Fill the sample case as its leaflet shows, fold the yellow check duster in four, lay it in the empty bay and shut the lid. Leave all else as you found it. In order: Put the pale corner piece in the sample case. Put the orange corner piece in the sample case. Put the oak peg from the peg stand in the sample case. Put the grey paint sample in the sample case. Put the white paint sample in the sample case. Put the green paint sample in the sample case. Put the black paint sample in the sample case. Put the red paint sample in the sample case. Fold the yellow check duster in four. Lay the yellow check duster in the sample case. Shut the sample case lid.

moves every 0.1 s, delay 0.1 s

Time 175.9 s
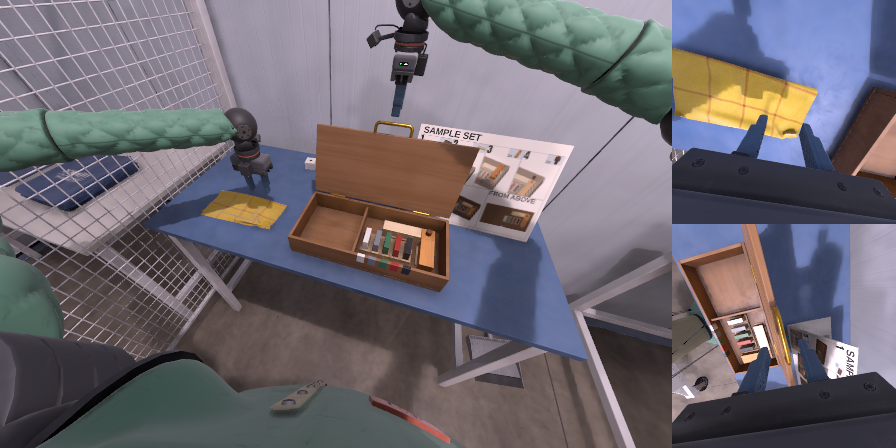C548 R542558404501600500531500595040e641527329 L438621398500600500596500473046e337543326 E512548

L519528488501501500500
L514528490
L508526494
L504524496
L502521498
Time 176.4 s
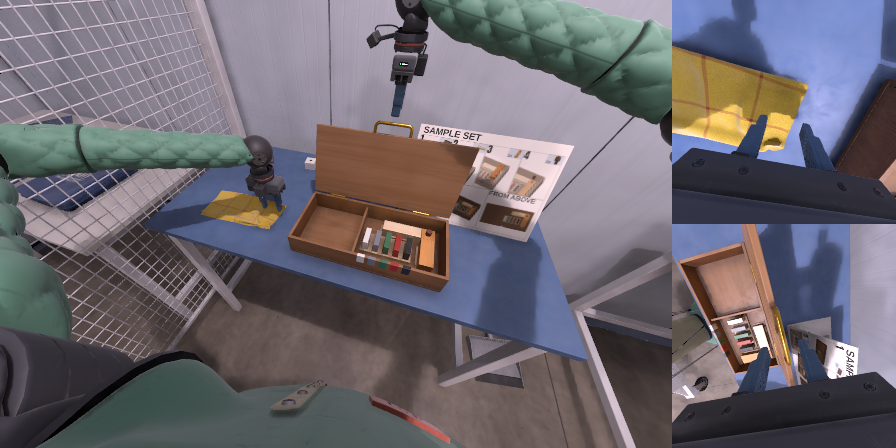C548 R541558403500600500531500595040e640527329 L446637393500600500596500472046e341547331 E512548

L501515498
L501507499
L501503499
L501502499500500500460
L501502499500500499460
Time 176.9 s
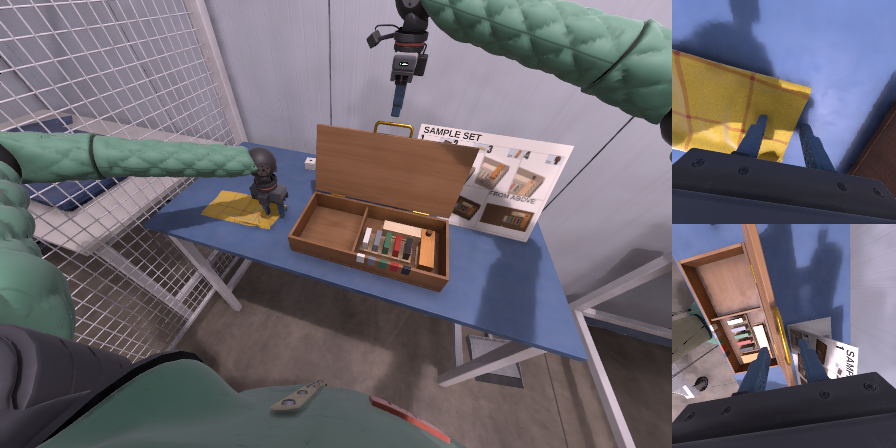C548 R541558403500600500531500595040e641527329 L446644393500600501596500472046e342550333 E512548

L501502499500500499460
R500499499
hold
hold
hold
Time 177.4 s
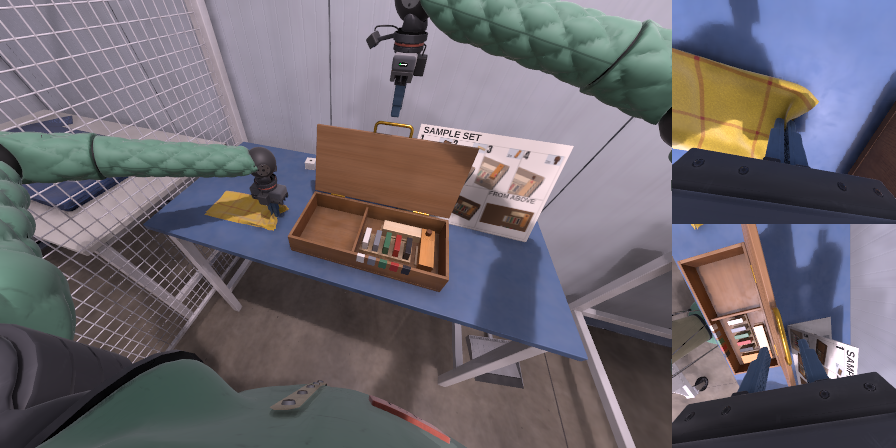C548 R541558404501600500531500595040e640528329 L446644393500600501596500472003e342550333 E512548

hold
L498497498e502497503
L495491499
L490481502
L486472503
L482469504499500498500
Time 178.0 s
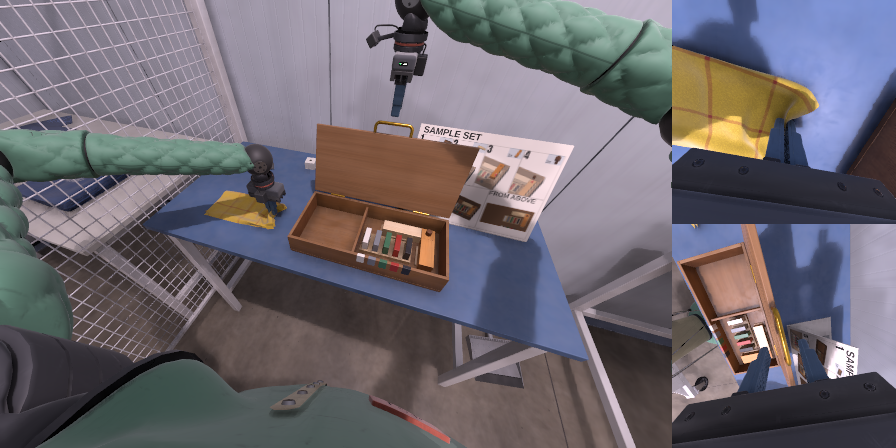C548 R541558403500600500531500595040e640527329 L444640393500600501596500472003e340548330 E512548

L478472505498500496500
L472473508498500493500
L467475509497501491500
L463481510496500489500e484501476
L461485511496500488500e486501477
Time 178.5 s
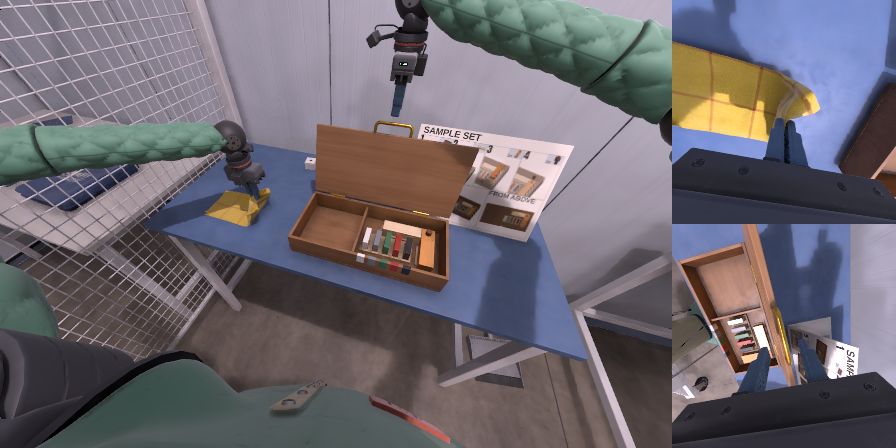C548 R541558404500600500531500595040e641527329 L430626397510599497595489471003e330546318 E512548

L462492510497500489500e489503481
L466500509497500490500e493506488
L469507510497500491500e496506493
L469512509498500491500e498506496
L470516508498500491500e499506498
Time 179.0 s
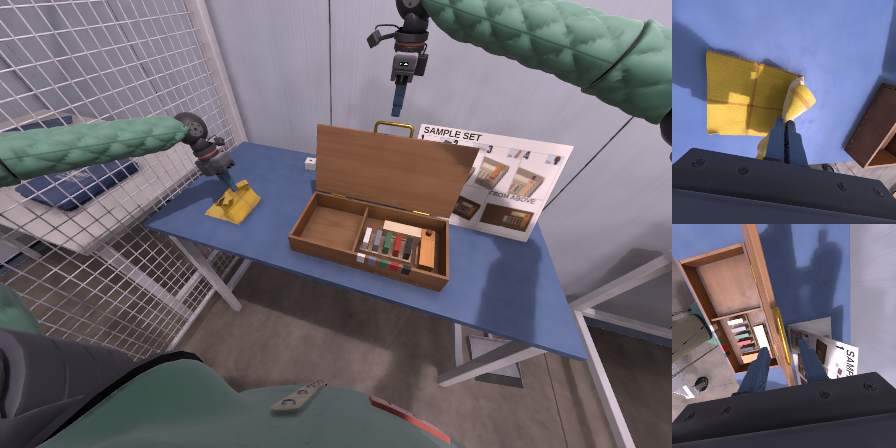C548 R542558404500600500531500595040e641528329 L411624403530595491591469473003e324548306 E512548

L473516507498499491500
L478517506497500491500
L483516504497500491500
L488515503498500491500
L492514502498500491500
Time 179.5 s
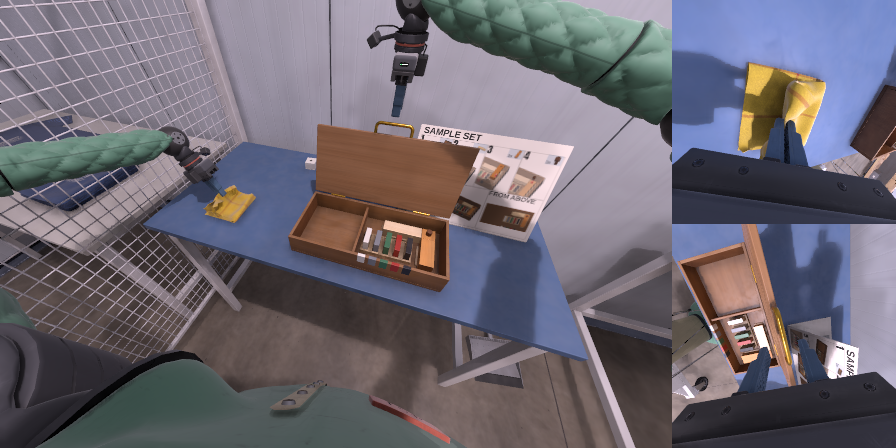C548 R542558404501600500531500595040e641528329 L397634407546588486584452475003e322551303 E512548

L495510500498500493500
L497505500499500496522
L499501500500500498500
hold
L501498498
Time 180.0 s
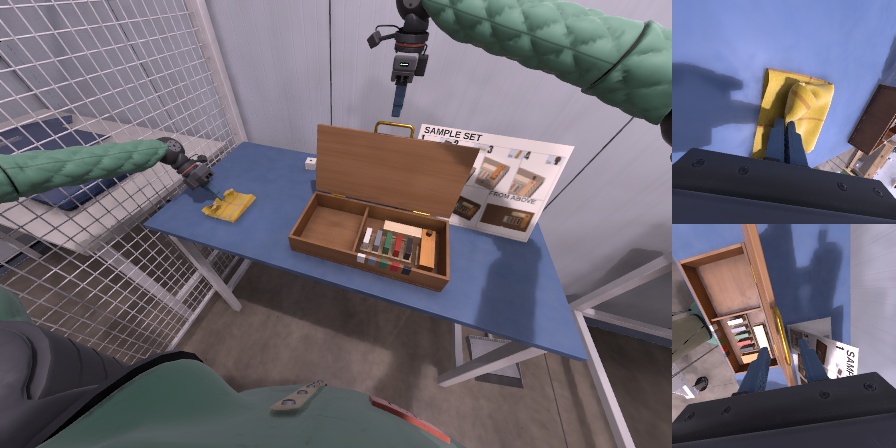C548 R542558404500600500531500595040e641528329 L394640408555582484578443476011e323553303 E512548

L500497498
L497493500
L492488501
L487480503500500501500
L486474503500500502505
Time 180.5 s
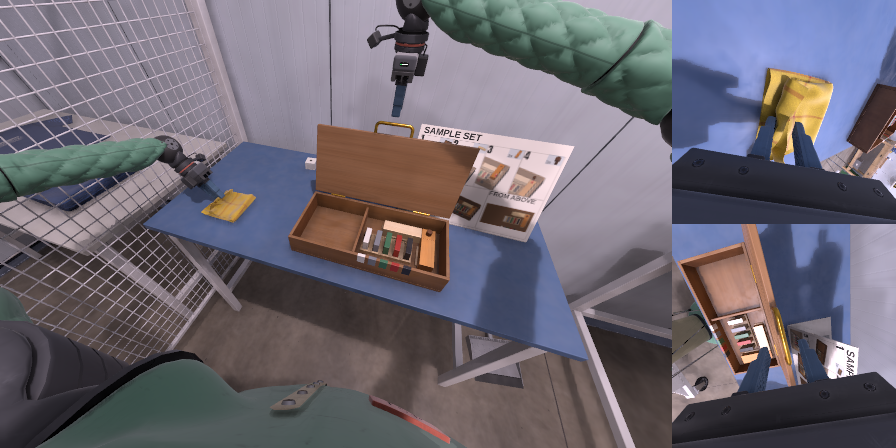C548 R542558404500600500531500595040e641528329 L393637409555582484578443476025e322553303 E512548

L493473501502500506500
L503477497503500510500
L516481493504500513500
L525486490505500516500
Re494504505 L529487488505500518500e506492513
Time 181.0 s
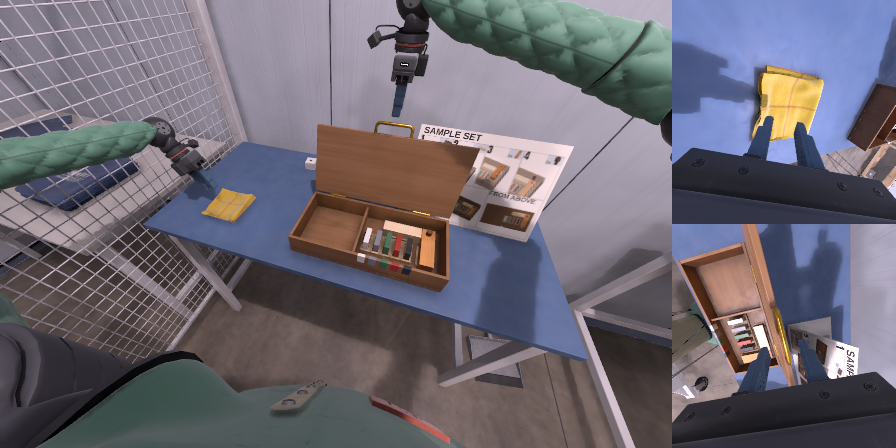C548 R542558404500600500531500595040e642528329 L392626409544589487585454474030e321550300 E512548

Re494500504 L529486489505500517500e508491517
L528486489505500517500
L526487489505500516500
L523488490504500514500
L518490492503500511500
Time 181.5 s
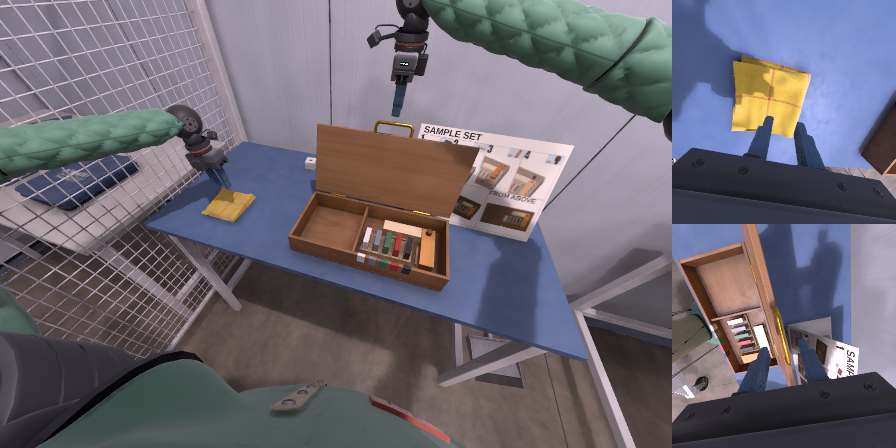C548 R542558404501600500531500595040e641527329 L406619403513599497595486472030e323546305 E512548

L513493495502500508500
L508496496501500504500
L504497497500500502500
hold
hold
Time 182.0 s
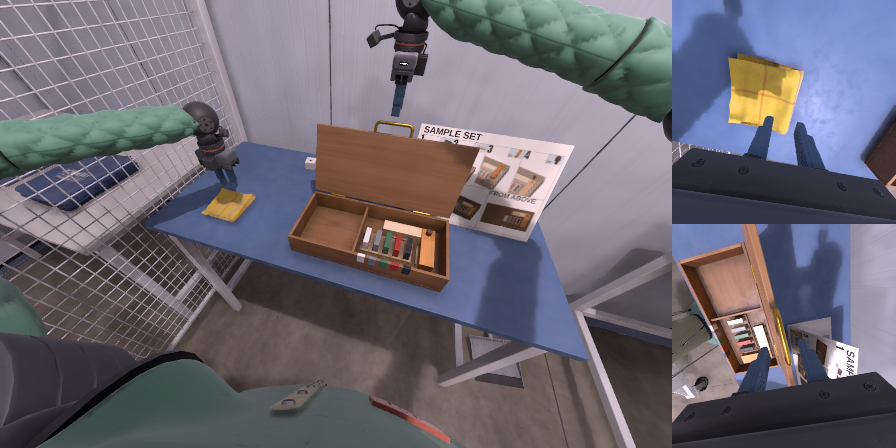C548 R542558404500600500531500595040e641527329 L412617401500600500596499472030e326544309 E512548

hold
L503504498501500500497
L505511498500501500497
L508523497
L511532497500501500500e510506517
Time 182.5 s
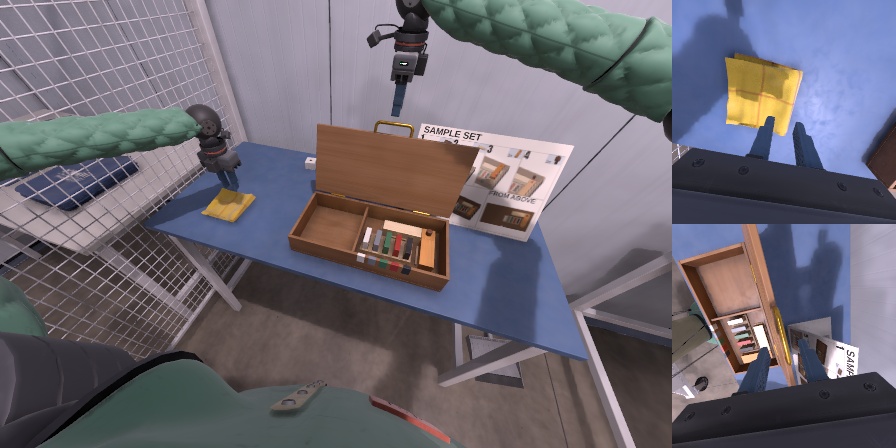C548 R542557404500600500531500595040e641527329 L413619401500600500596500471027e326545310 E512548

L511536497501501500500e510506517
L509533497501501500500e510507516
L506530497e509507514
L503525498
L501517499
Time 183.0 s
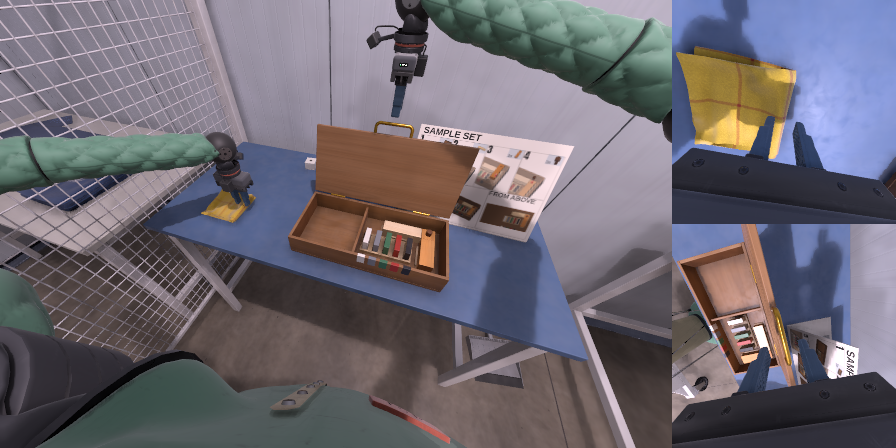C548 R542558404501600500531500595040e641527328 L417638400500600500595500470027e329548315 E512548

L500509499
L501503499
L501502498500501500500
hold
hold
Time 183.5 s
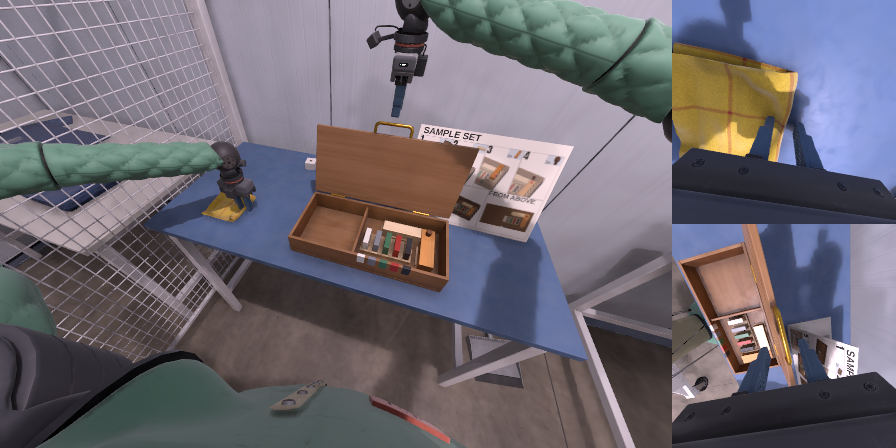C548 R542558404500600500531500595040e641527329 L418644400500600500595500469027e330550317 E512548

L501501499500500500473
hold
hold
hold
hold
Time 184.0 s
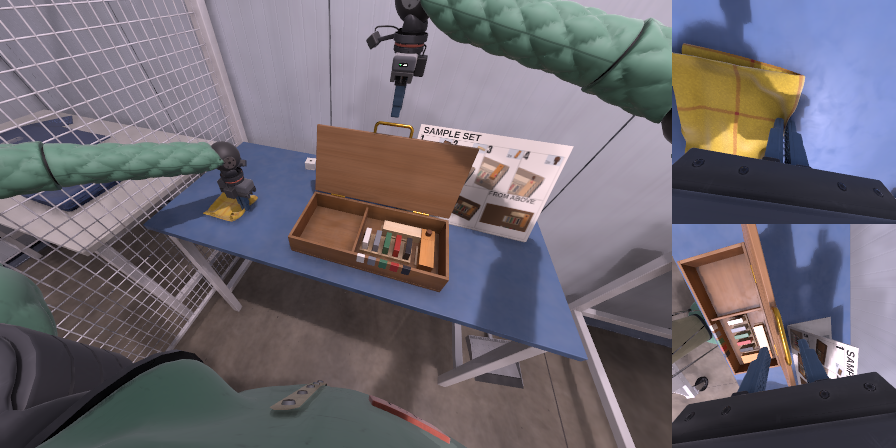C548 R541558404500600500531500595040e641527329 L418644401500600501595500469004e330550317 E512548

hold
L505498496
L511493494
L520486491500500501500
L528481489501500502500
Re495503504 L535479486501500503500e516493523
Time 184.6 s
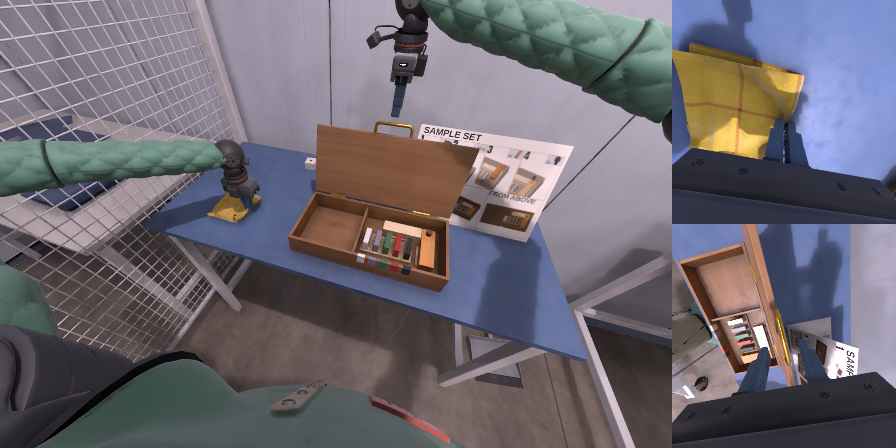C548 R542558404501600500531500595040e641527328 L424640398499600501595501469004e331550318 E512548

L538478485501500505500
L540479484502500508500
L541480483503500509500
L541479484503500508500e532491536
L539478485502500508500e532488535
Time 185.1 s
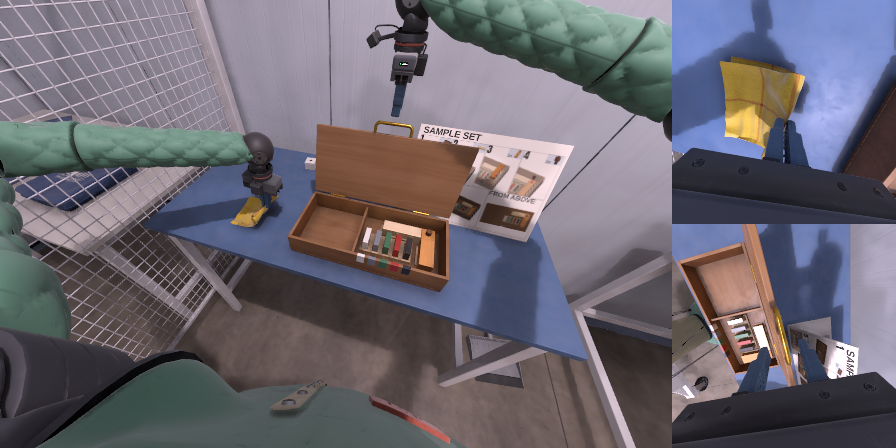C548 R541558404500600500531500595040e641526328 L444629390487599505594514470004e340545331 E512548

L537476486502500507500e535488534
L538475486502500506500e534487532
L538479486501500504500e534490530
L538483486501500503500e536492529
L534489488
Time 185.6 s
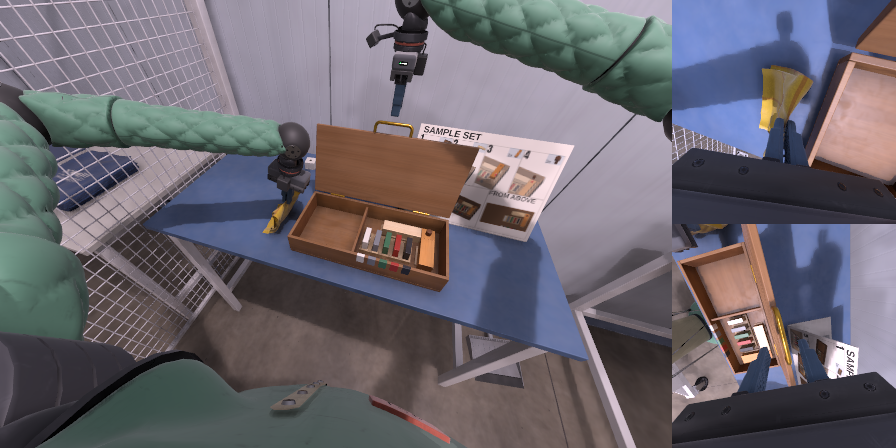C548 R541558403501600500531500595040e640527328 L464618383477597508592525470004e356538347 E512548

L531493489
L531496488
L534499487499500499500
L537503487499500497500e531504520
L538506487499500495500e530506518
